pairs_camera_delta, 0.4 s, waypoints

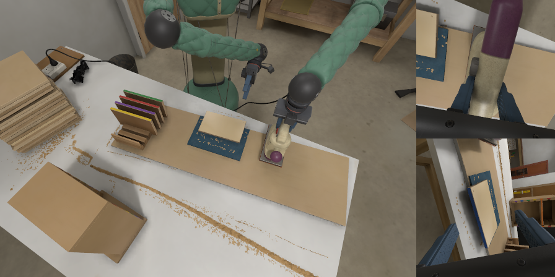R 175 -215 1000, -31 94 -10, -15 -15 -98, 90. L 285 -44 796, 3 49 87, 94 29 -20, 34. Base. Camera 1669, -3 -49 -87

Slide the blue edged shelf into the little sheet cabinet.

R: position x=-78 y=+69 z=+8 rotation rx=-3.0 ry=-1.0 rz=-0.1 | L: position x=-1 y=-2 z=-4 rotation rx=+0.1 ry=+0.1 rz=+0.1 grip=-10 | base forward=+0 left=+0 turn_left=+0.0
